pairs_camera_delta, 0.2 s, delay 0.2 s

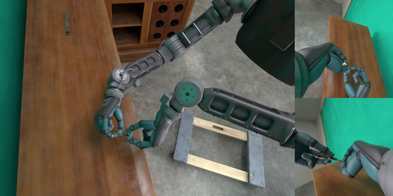R -100 129 580, 28 96 -4, -54 12 -83, 0, tips 18 35 106, 20 50 107, 6 45 63, -10 43 56. L -50 112 558, -88 13 45, -18 -98 -7, 8, tips 15 -34 125, 24 -57 126, 7 -58 126, -10 -40 66. Base. Camera 1629, 13 -50 -85

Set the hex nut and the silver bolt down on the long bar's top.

R: position x=+0 y=+0 z=+0 thumb thumb_x=+3 thumb_y=+19 thumb_z=-10 index index_x=+5 index_y=-20 index_z=-20 middle middle_x=+0 middle_y=+0 middle_z=+0 ring ring_x=+0 ring_y=+0 ring_z=+0 | L: position x=+0 y=+1 z=-1 rotation rx=+24.0 ry=-3.8 rz=-11.9 grip=-8 thumb thumb_x=+0 thumb_y=-9 thumb_z=-3 index index_x=-1 index_y=+5 index_z=-2 middle middle_x=-1 middle_y=+5 middle_z=-2 ring ring_x=+0 ring_y=+0 ring_z=-5 | base forward=+0 left=+0 turn_left=+0.0
